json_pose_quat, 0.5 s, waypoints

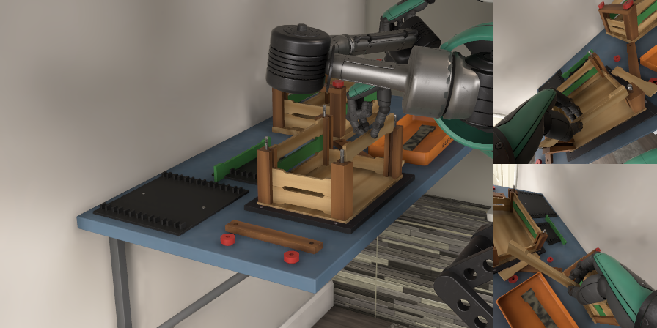R 435 -329 237, -1 1 -100, 91 42 -1, 2, tips 14 37 124, 23 54 125, 6 55 125, -10 39 58, -22 42 51. L 356 -4 152, -3 4 -100, -100 -1 3, 3, tips 15 -37 124, 24 -55 126, 7 -55 126, -9 -38 59, -21 -40 55. Base. Camera -284 1435 667, 51 -79 -35, -84 -54 -3
{"right": {"position": [0.435, -0.329, 0.237], "rotation": [0.006, -0.541, -0.841, 0.000], "gripper": 0.002, "thumb": [0.014, 0.037, 0.124], "index": [0.023, 0.054, 0.125], "middle": [0.006, 0.055, 0.125], "ring": [-0.010, 0.039, 0.058], "little": [-0.022, 0.042, 0.051]}, "left": {"position": [0.356, -0.004, 0.152], "rotation": [0.005, -0.709, 0.705, 0.024], "gripper": 0.003, "thumb": [0.015, -0.037, 0.124], "index": [0.024, -0.055, 0.126], "middle": [0.007, -0.055, 0.126], "ring": [-0.009, -0.038, 0.059], "little": [-0.021, -0.040, 0.055]}, "base": [0.000, 0.000, 0.000]}

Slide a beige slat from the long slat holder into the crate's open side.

{"right": {"gripper": 0.000, "thumb": [0.015, 0.053, 0.119], "index": [0.022, 0.046, 0.121], "middle": [0.005, 0.046, 0.121]}, "left": {"position": [0.355, -0.004, 0.151], "rotation": [0.016, -0.708, 0.706, 0.012], "gripper": 0.000, "thumb": [0.016, -0.051, 0.119], "index": [0.022, -0.047, 0.123], "middle": [0.006, -0.047, 0.122], "little": [-0.020, -0.040, 0.055]}}
